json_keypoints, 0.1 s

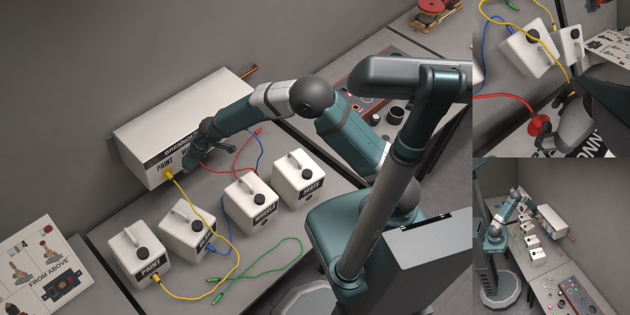R 494 426 313, 65 -18 -74, -36 78 -51, 17, tips 18 24 106, 17 70 108, 6 43 74. Base. Camera -396 564 1469, 58 -18 -79, -30 -95 0
{"arm": {"points": [416.4, 447.2, 401.4, 501.2, 411.1, 322.3, 487.7, 440.4, 303.3], "thumb": [17.5, 24.2, 106.2], "index": [16.9, 69.8, 107.8], "middle": [6.3, 43.4, 73.9]}, "base": [0.0, 0.0, 0.000]}

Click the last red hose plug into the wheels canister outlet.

{"arm": {"points": [417.1, 448.7, 401.6, 501.7, 412.2, 322.4, 488.3, 441.4, 303.4], "thumb": [17.2, 24.3, 106.9], "index": [16.6, 70.1, 107.5], "middle": [6.3, 43.6, 73.6]}, "base": [0.2, 0.0, 0.000]}
